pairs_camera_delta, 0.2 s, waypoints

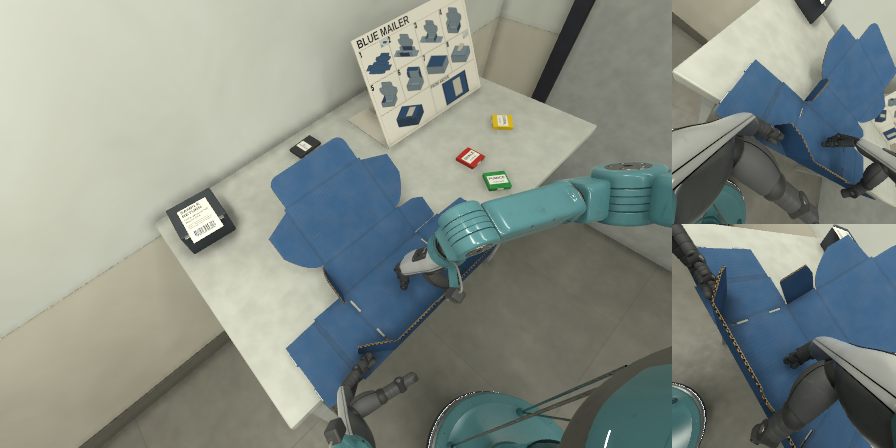R 190 136 660, 42 66 62, -75 -13 65, 96, tips 16 -8 123, 21 104 125, 4 107 125. L 88 249 558, 74 -49 46, 47 -10 -87, 96, tips 15 12 123, 21 -105 125, 4 -106 125. Base. Camera 675, -10 -57 -82

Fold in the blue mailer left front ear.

R: position x=+4 y=+6 z=+6 rotation rx=-1.5 ry=+1.8 rz=-1.1 thumb thumb_x=-1 thumb_y=+1 thumb_z=+0 index index_x=+0 index_y=+2 index_z=+0 middle middle_x=+0 middle_y=+4 middle_z=+0 | L: position x=+0 y=-33 z=+23 rotation rx=-0.3 ry=-0.3 rz=-0.5 thumb thumb_x=+0 thumb_y=+0 thumb_z=+0 index index_x=+1 index_y=-2 index_z=+0 middle middle_x=-1 middle_y=+1 middle_z=+0 | base forward=+0 left=+0 turn_left=+0.0
